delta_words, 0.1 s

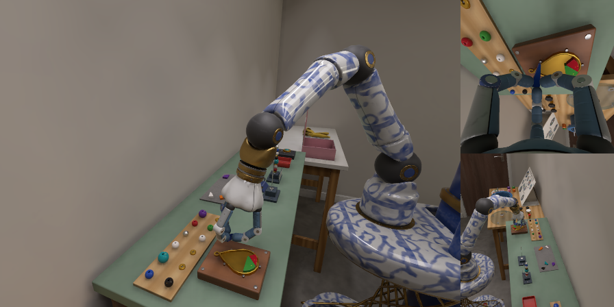R 0 336 396, -28 95 -11, 38 1 -92, 12, tips 0 -15 133, 12 7 133, -12 6 132. Base. Camera 405, 0 32 95, 100 -1 0

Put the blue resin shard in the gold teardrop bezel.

R right 17 down 9 near 32 tipaway 7 ccw 16 tipright 9 close 12t500503498i498497497m501499499 B500500500
